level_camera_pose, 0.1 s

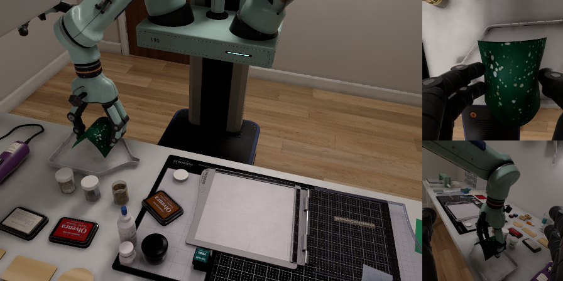R -380 386 912, 62 7 -78, -77 -11 -62, 152, tips 0 -92 177, 15 90 178, -15 90 178. L -246 613 720, 10 99 -12, -97 13 23, 72, tips 0 75 176, 15 -19 178, -15 -19 178. Camera 690, 4 65 76, 100 -5 0
R405596478562507422423489438152t500500500i500500500m500500500 L439653430510599488403513523072t500500500i500500500m500500500

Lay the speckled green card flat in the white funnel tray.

L433656432509599487403512523071m500501500
